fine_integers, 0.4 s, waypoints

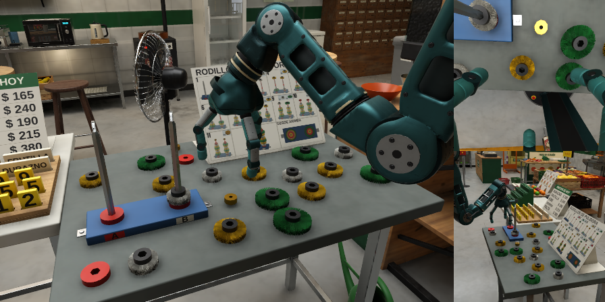R 430 57 179, 0 0 -100, -76 -65 0, 115, tips 0 -66 153, 57 33 152, -57 33 153. Base. Camera 20 446 452, 68 -60 -42, -67 -74 -2
43008,5704,17867,-28524,13060,-25,11497,0,-6589,15250,5680,3279,15244,-5706,3294,15294,0,0,0

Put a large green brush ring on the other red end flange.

36377,-3013,5972,-28635,12961,-51,11555,0,-6528,15241,5660,3244,15280,-5728,3326,15290,-7,1,0
